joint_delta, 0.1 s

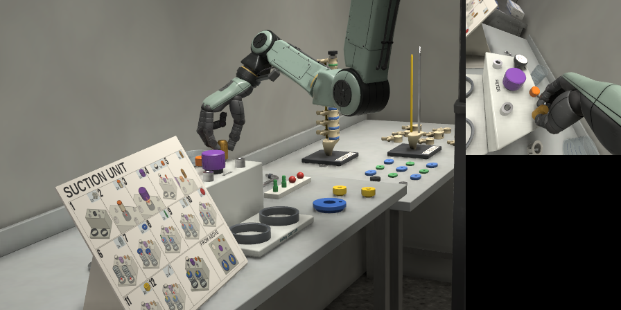R joints 37 6 103 36 -93 -62, 509 -166 183, 1 2 -100, 85 53 2, 16, tips 19 39 148, 31 74 149, 8 74 149, -13 49 75. Torso joints 818. Base. Camera -186 1564 568, 35 -91 -22, -93 -35 -4

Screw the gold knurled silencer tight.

R475447565420597680485t503526490i498486495m500489495r500500497 B500500500
